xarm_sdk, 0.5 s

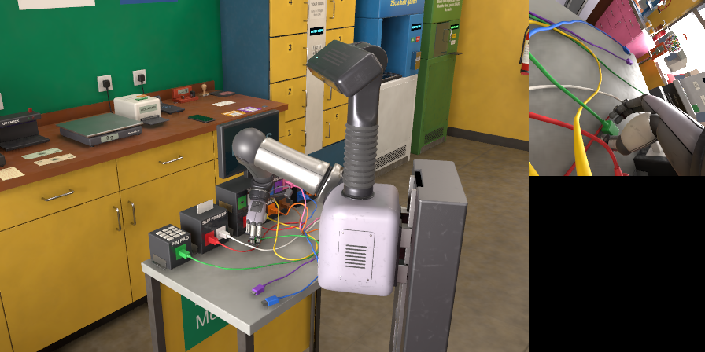R 354 -346 867, 9 -2 -100, -1 100 -2, 28, tips 12 19 104, 20 60 105, 5 60 105, -8 34 55. Base. Camera 21 1026 1617, 20 -91 -36, -98 -22 -1
arm.set_servo_cartesian([353.8, -346.3, 867.1, -179.1, 5.1, -179.3])
arm.set_gripper_position(299)
arm.move_thumb(12.3, 18.8, 104.2)
arm.move_index(20.2, 59.5, 105.4)
arm.move_middle(5.3, 60.1, 105.0)
arm.move_ring(-8.4, 34.1, 55.1)
base.move(0.0, 0.0, 0.0)

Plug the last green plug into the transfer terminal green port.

arm.set_servo_cartesian([355.3, -346.9, 866.1, -179.1, 5.1, -179.3])
arm.set_gripper_position(160)
arm.move_thumb(13.0, 25.7, 104.6)
arm.move_index(20.3, 51.4, 105.5)
arm.move_middle(5.3, 53.3, 105.1)
arm.move_ring(-8.4, 34.1, 55.2)
base.move(0.1, 0.0, 0.0)
